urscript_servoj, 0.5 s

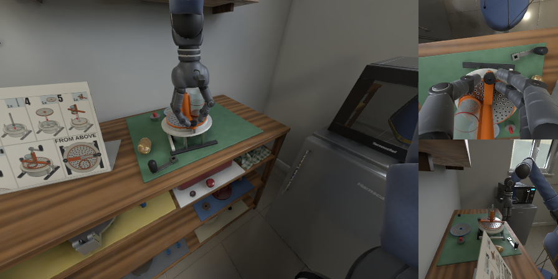R joints 142 27 -110 120 -71 42 81, 577 -52 150, 0 1 -100, -18 98 1, 30, tips 0 -26 176, 15 26 178, -15 26 178. Torso joints 398. Base. Camera 140 -21 387, 78 -15 -61, -20 -98 0
servoj([2.4823, 0.4697, -1.9271, 2.0859, -1.2320, 0.7353, 1.4159])
rq_move(205)
set_thumb([0.000, -0.026, 0.176])
set_index([0.015, 0.026, 0.178])
set_middle([-0.015, 0.026, 0.178])
set_torso([0.398])
set_base([0.000, 0.000, 0.0000])

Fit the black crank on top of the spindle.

servoj([2.5211, 0.4630, -1.9099, 2.0559, -1.1849, 0.8145, 1.0670])
rq_move(189)
set_thumb([0.000, -0.032, 0.177])
set_index([0.015, 0.030, 0.178])
set_middle([-0.015, 0.031, 0.178])
set_base([0.000, 0.000, -0.0004])
